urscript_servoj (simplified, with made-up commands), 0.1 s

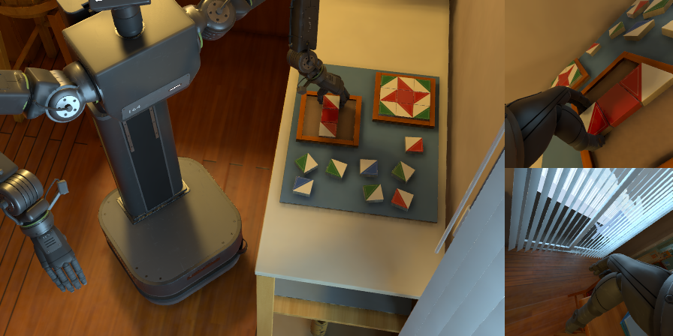R joints 16 127 -17 124 104 -39 29, 422 -380 386, 0 0 -100, 100 0 0, 81, tips 13 -10 103, 18 89 104, 3 90 105, -11 90 102, -24 88 86. L joints 57 103 -124 120 -10 -46 132, 219 514 31, 0 2 -100, -68 -74 -1, 46, tips 13 -10 104, 20 -69 105, 5 -69 105, -8 -35 47, -19 -35 42. Torso joints 744. Base. Camera 1101 -382 1677, -43 29 -85, 58 82 -1
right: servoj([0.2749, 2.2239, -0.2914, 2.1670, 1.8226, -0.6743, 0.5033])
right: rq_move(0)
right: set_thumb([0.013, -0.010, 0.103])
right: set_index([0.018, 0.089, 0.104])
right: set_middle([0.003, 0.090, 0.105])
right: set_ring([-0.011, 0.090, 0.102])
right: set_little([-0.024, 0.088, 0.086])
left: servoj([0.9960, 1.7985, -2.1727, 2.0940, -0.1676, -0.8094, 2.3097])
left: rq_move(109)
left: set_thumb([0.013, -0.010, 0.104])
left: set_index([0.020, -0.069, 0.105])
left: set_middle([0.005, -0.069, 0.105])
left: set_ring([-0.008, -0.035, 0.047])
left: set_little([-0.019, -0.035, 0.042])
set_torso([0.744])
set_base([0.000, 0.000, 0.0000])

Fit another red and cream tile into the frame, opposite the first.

left: servoj([0.9961, 1.7960, -2.1757, 2.0914, -0.1708, -0.8096, 2.3134])
left: rq_move(155)
left: set_thumb([0.013, -0.016, 0.104])
left: set_index([0.020, -0.064, 0.104])
left: set_middle([0.005, -0.066, 0.105])
left: set_little([-0.018, -0.035, 0.042])
set_base([0.000, 0.000, -0.0001])
